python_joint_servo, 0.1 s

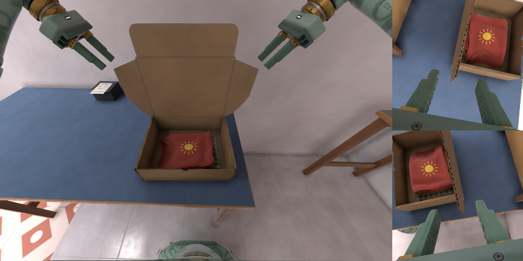R joints 114 37 -80 59 161 -117 -22, 608 -216 1131, 0 57 -82, 100 1 0, 50. L joints 103 37 -51 52 157 -144 -8, 608 282 1129, 0 -56 -83, -100 0 0, 51. Torso joints 260. Base. Head 0 49. Camera 178 0 1291, 66 0 -75, 0 -100 0
right.servo_j([1.986, 0.653, -1.393, 1.022, 2.808, -2.041, -0.380])
right.gripper.move(0.050)
left.servo_j([1.792, 0.639, -0.891, 0.905, 2.747, -2.515, -0.142])
left.gripper.move(0.051)
torso.move(0.260)
base.move(0.000, 0.000, 0.000)
head.move(0.001, 0.851)

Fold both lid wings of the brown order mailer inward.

right.servo_j([1.948, 0.656, -1.376, 1.070, 2.751, -1.982, -0.387])
left.servo_j([1.735, 0.644, -0.860, 0.972, 2.684, -2.454, -0.154])
